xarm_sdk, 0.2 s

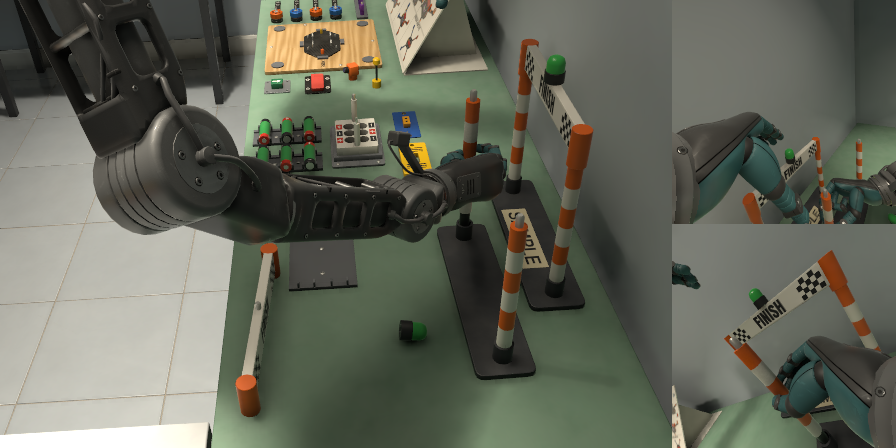R 494 -26 166, 11 94 -32, 99 -10 5, 14, tips 16 30 124, 23 60 125, 5 59 125, -10 43 56. L 509 54 380, 3 -53 -85, -81 48 -33, 96, tips 15 12 123, 21 -106 124, 4 -106 125, -13 -107 122. Camera 285 -943 757, 0 79 -61, 100 -4 -5
right.set_servo_cartesian([494.4, -25.5, 165.8, 171.8, -71.3, 91.9])
right.set_gripper_position(128)
right.move_thumb(15.6, 30.4, 124.0)
right.move_index(23.2, 60.4, 125.3)
right.move_middle(5.5, 59.4, 125.3)
right.move_ring(-10.0, 43.2, 55.7)
left.set_servo_cartesian([509.0, 53.9, 380.3, -158.9, -24.6, -129.7])
left.set_gripper_position(850)
left.move_thumb(15.0, 12.0, 123.1)
left.move_index(21.1, -105.6, 124.2)
left.move_middle(4.0, -106.2, 125.3)
left.move_ring(-12.6, -106.9, 121.5)

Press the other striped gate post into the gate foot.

right.set_servo_cartesian([494.3, -25.8, 164.6, 172.0, -71.3, 91.7])
right.set_gripper_position(5)
right.move_thumb(16.0, 46.4, 119.1)
right.move_index(22.2, 53.2, 122.2)
right.move_middle(6.1, 51.1, 121.2)
left.set_servo_cartesian([508.9, 53.9, 380.1, -158.9, -24.7, -129.7])
